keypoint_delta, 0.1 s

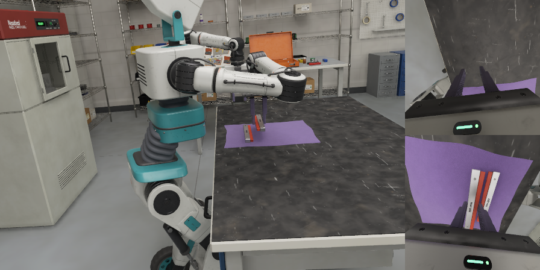R 200 403 1352, 1 98 18, -100 0 7, 33. L 150 363 1628, 0 100 0, 100 0 -8, 44. Base. Camera 606, -3 31 95, 100 9 0

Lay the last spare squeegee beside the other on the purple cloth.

R500514501492500499512500498 L500500500500500500500500500 B500500500
